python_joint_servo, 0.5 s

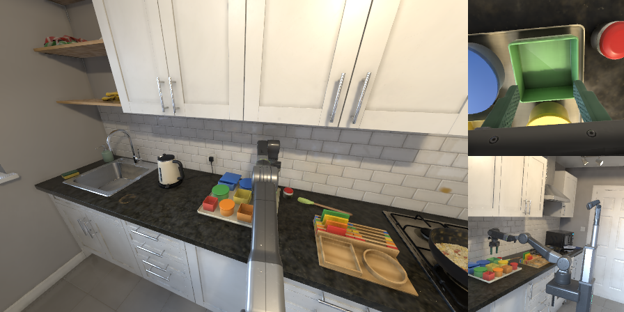R joints -7 74 7 0 99 11, 828 33 145, 0 0 -100, -6 -100 0, 66. Torso joints 524. Base. Camera -77 25 691, 88 25 -40, 27 -96 0
arm.servo_j([-0.128, 1.289, 0.123, -0.002, 1.724, 0.189])
arm.gripper.move(0.066)
torso.move(0.524)
base.move(0.000, 0.000, 0.000)

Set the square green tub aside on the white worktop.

arm.servo_j([-0.130, 1.291, 0.172, -0.003, 1.673, 0.185])
